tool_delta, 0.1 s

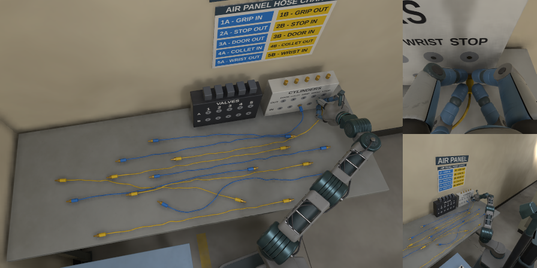R 545 1153 738, -14 61 78, 77 57 -30, 16, tips 0 -18 156, 18 0 157, 0 17 157, -17 0 157. Base. Camera 1226, 0 89 45, 100 -1 0

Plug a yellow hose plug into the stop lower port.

R500498499511511500499t500483501i516500500m500485485r517500484 B500500500
